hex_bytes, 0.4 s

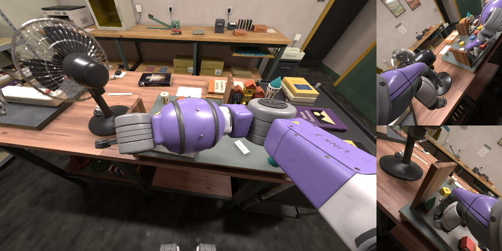R -125 383 257, -3 100 3, -5 -3 100, 11, tips 15 33 124, 24 58 125, 6 59 125, -10 42 56. L -431 182 189, 0 100 0, -49 0 -87, 29, tips 15 -24 124, 24 -68 125, 6 -70 125, -10 -40 66. Base. Head 0 49. Camera 465, 0 75 66, 100 0 0

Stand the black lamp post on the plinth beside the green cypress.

7FF7FA868800800800FFF8228FF77B7E87797BC7F577F7C17FF811800800800800800800800B19800800800800800800800800800800800800800800800800800
